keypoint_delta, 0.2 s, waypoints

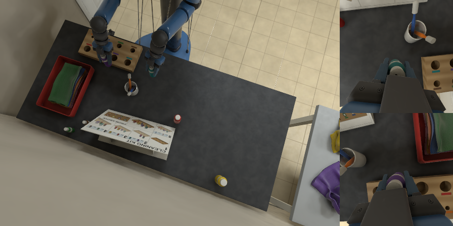R -369 1068 494, -12 91 -40, -96 0 28, 42. L -104 1057 428, -24 91 -35, -82 0 58, 41. Base. Camera 1188, 0 98 18, 100 0 0

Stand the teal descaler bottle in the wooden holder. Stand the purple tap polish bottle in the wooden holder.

R511503527491500503509501497 L491500511507501497490501507 B500500500
